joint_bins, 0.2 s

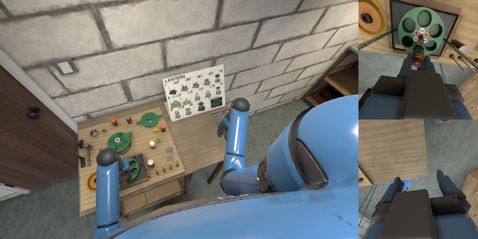R joints 34 6 102 0 -109 -34, 404 -432 162, 0 0 -100, 0 -100 0, 94. L joints -12 -5 109 0 -104 12, 392 149 126, 0 0 -100, -1 -100 0, 32. Torso joints 831. Base. Camera 96 -26 925, 52 -20 -83, -36 -93 0

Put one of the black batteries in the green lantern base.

128 128 128 128 128 128 255 128 127 125 128 131 128 75 128 128 128 128
